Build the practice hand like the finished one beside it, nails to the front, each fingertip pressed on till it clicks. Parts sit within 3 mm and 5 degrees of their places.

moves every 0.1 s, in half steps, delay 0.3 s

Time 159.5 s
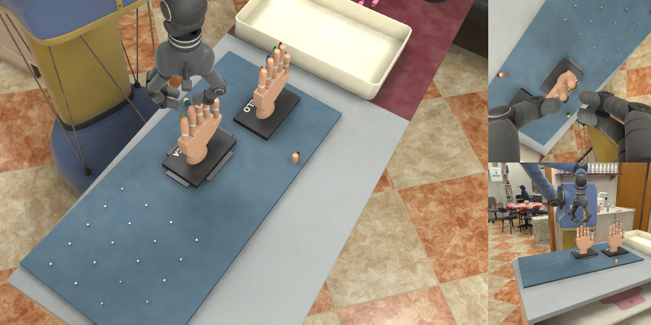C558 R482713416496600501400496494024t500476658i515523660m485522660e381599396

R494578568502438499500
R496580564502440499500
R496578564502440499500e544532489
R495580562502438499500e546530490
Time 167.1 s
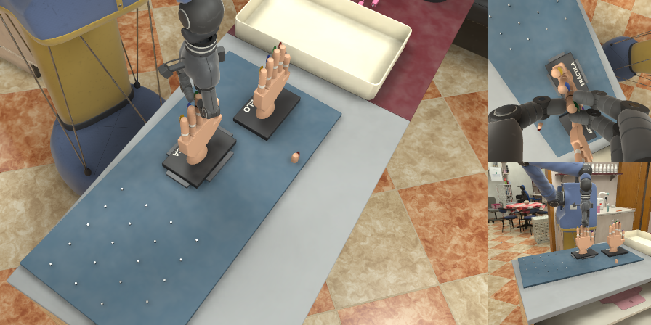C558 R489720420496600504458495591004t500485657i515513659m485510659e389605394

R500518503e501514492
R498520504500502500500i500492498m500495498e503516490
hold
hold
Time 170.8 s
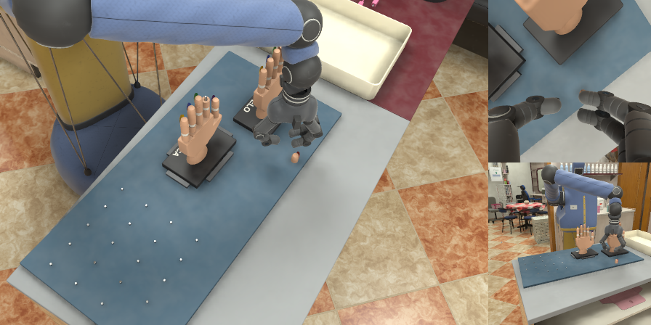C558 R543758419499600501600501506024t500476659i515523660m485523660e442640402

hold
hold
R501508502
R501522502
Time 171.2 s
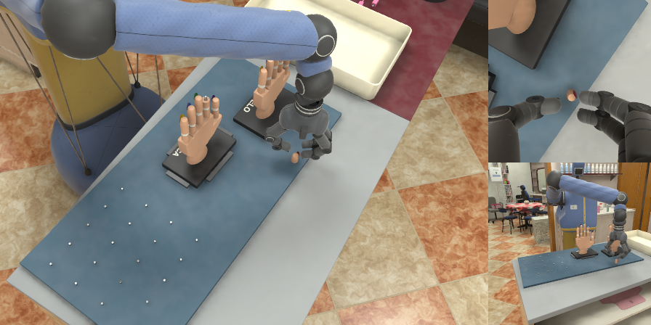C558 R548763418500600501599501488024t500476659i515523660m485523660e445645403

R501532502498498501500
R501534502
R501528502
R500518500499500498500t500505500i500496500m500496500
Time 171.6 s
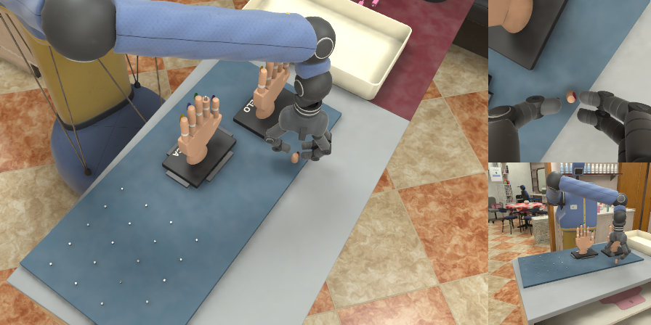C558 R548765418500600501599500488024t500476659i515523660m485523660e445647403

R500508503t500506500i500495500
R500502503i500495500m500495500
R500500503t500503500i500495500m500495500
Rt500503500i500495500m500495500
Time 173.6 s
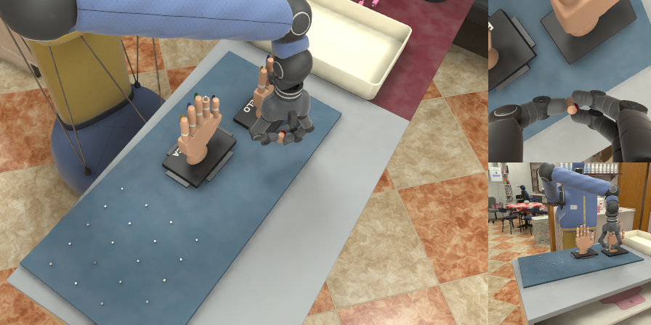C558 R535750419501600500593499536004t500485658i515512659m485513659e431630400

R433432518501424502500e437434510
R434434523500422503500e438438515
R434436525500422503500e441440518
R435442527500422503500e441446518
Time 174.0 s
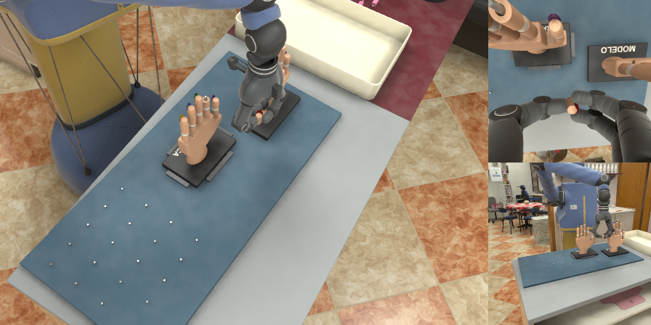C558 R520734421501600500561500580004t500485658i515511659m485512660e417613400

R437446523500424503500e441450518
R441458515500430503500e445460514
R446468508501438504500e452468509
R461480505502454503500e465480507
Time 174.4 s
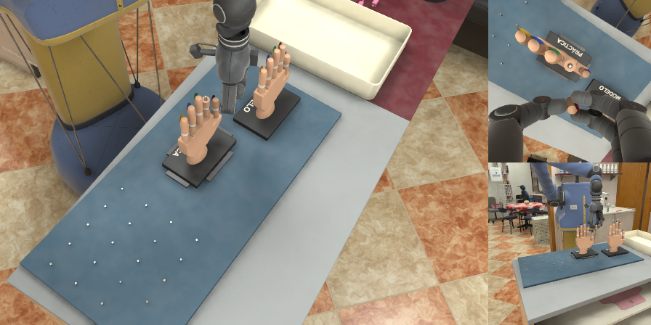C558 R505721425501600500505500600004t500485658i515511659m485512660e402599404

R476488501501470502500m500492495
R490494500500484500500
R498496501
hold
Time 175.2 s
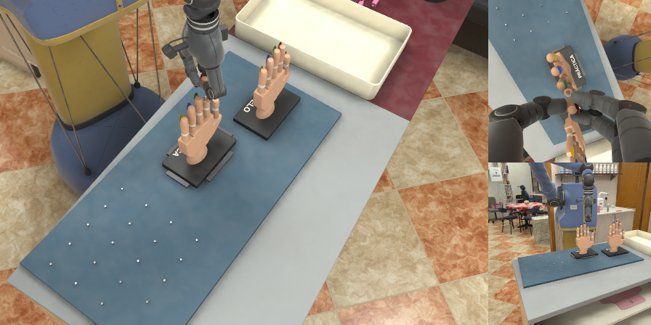C558 R492713426501600501454500589003t500485658i515511659m485512660e388590406

R502522496506496495500
R501518502505496496500
R501512504
R501510504i500496498m500492495
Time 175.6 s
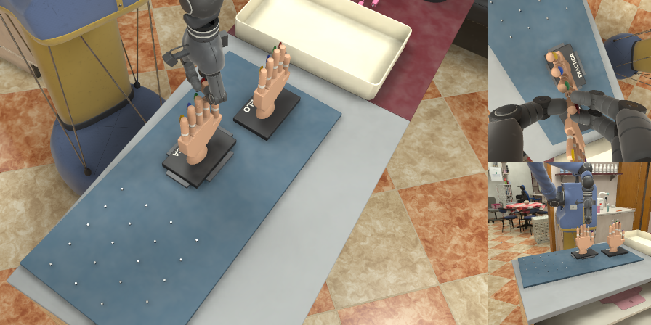C558 R492717426502600504452497588003t500485658i515510659m485512660e388594403

R501510502
hold
R500500503
hold
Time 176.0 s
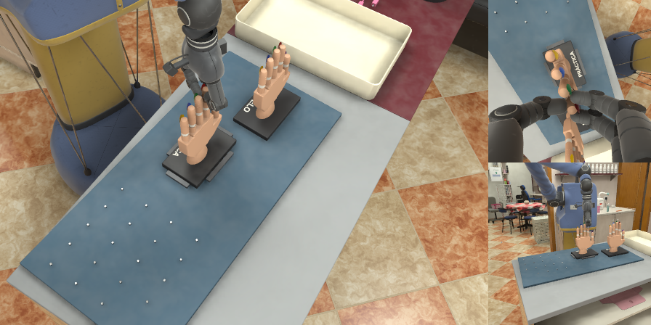C558 R493721425503600507451496587003t500485658i515510659m485512660e388597400

hold
R501504504
R501510504500498500500
R501512504
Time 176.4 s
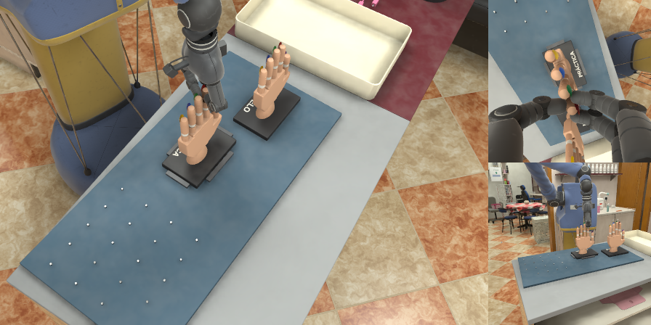C558 R493722425503600507451496587003t500485658i515510658m485512659e388597400

R501512504500498500500
R500514503e508506497
R500518503500498500500i500496500
R501518504
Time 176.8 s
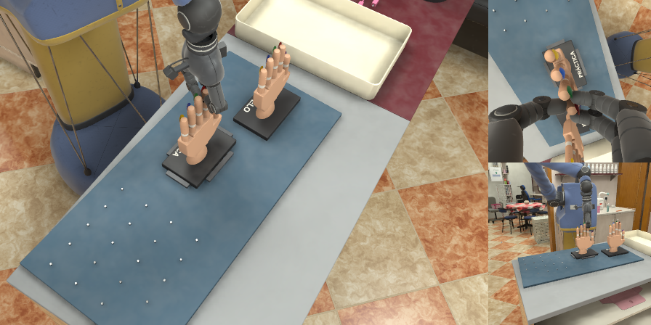C558 R493723425503600507450496587003t500485658i515510658m485511659e388598399

R500518503500498500500i500494499m500494498
R500518503
hold
hold
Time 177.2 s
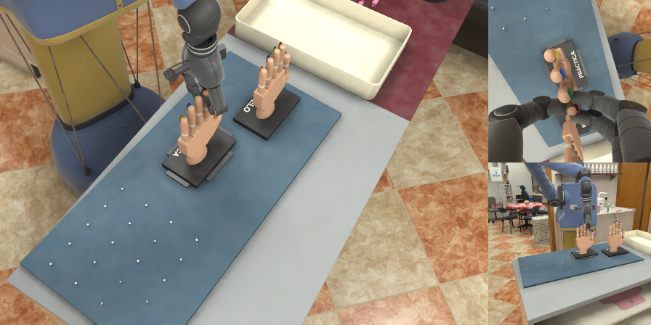C558 R493724425503600507449496586003t500485657i515510657m485511658e388598399

R500510503t500507497i500496500m500495499
R500504503t500505499i500497501m500497500
R500498503t500502499i500499500m500499500
R501494504498500501500t500499500i500500499m500500499
R501492504t500498499i500501499m500501499
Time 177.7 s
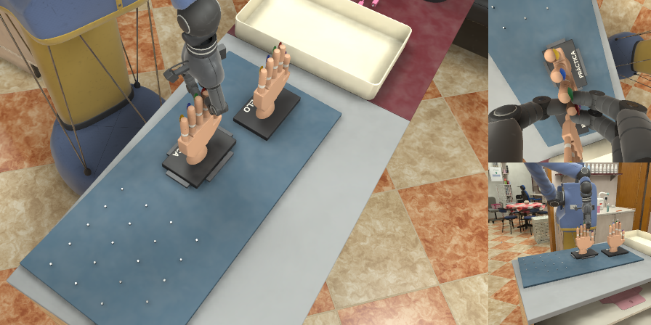C558 R493724425503600507449496586003t500485657i515510657m485511658e388598399

R499490506t500497499i500503499m500503499
Rt500496499i500504499m500504499
Rt500493501i500509501m500508500
Rt500495501i500510502m500508501
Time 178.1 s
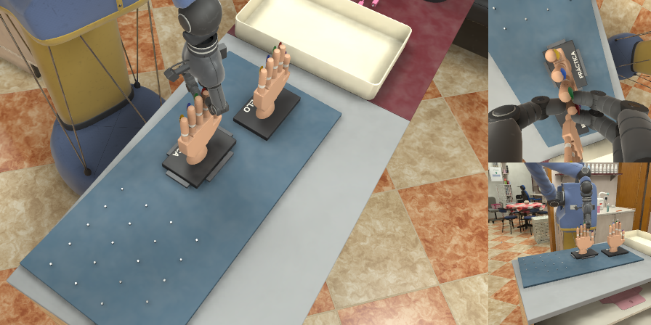C558 R493723425503600507449496586008t500483657i515513658m485514659e388598400

Ri500507503m500505502
Rt500499501i500503502
Ri500500501
R500490503
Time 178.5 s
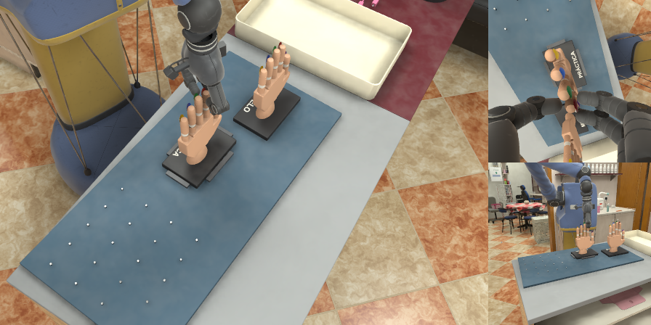C558 R493723425503600507449496586023t500477658i515522659m485522659e388597400

R500476503
R500456503
R502438503e486472521
R501426504t500492500i500508500m500508500e483464528
R498420504t500486504i500517507m500517507e481466527
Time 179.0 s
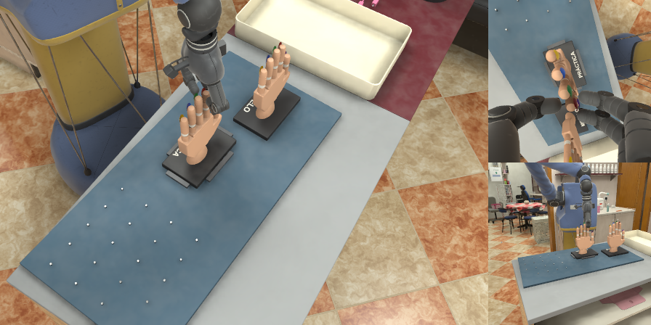C558 R492721425503600507449496586024t500476658i515522660m485523660e387596400

R487424510498500501500t500483512i500519516m500519516e475468527
R472432516497500502500t500474517i500526516m500525516e469468526
R457442523495500504500t500473513i500527510m500527510e461468525
R447452530495500504500t500472506i500526503m500526503e456470521
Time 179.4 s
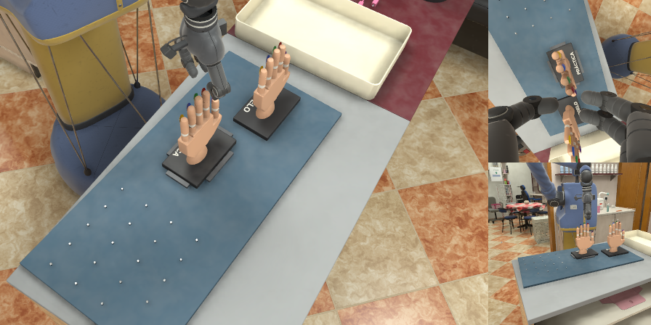C558 R492706425503600507449496586038t500469660i515530662m485530662e383589406

R443460534495500504500t500473501i500526500m500526500e455474520
R441464532494500505500t500472500i500524500m500521501e456476521
R451470528495500504500t500483500i500515501m500520500e462482519
R466476521497500502500t500492500i500511500
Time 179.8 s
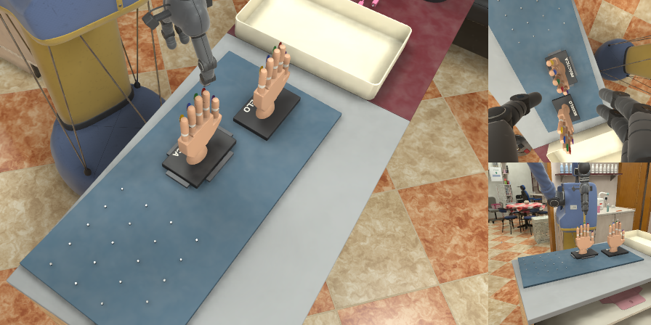C558 R484693429502600504449498586103t500437677i515563678m485563678e374582411

R481486515t500497499
R493494508500500503500
hold
hold
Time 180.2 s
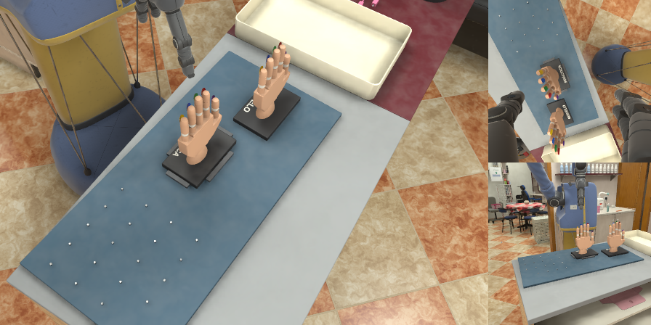C558 R472686435501600500449501586152t500410677i515589679m485590678e364577416

Rt500499500
hold
hold
hold
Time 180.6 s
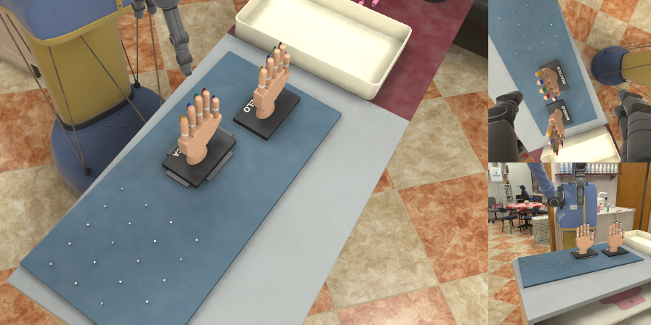C558 R472686435499600500449500586152t500408676i515591678m485591678e364577416

R501498504
hold
hold
hold
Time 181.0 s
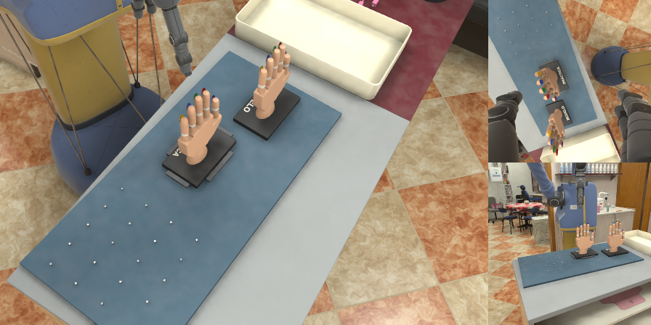C558 R472686435499600500449500586152t500408676i515591678m485591678e364576416

hold
hold
hold
hold
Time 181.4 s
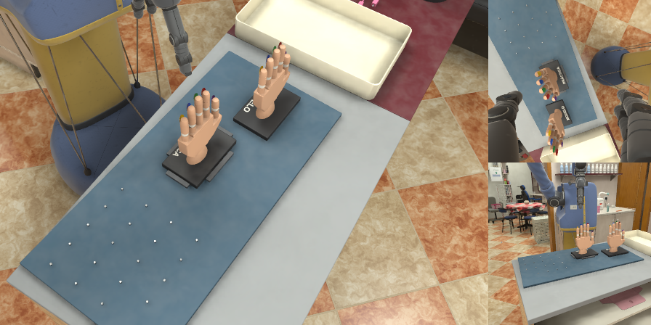C558 R472686435499600500449500586152t500408676i515591678m485591678e364576416

done
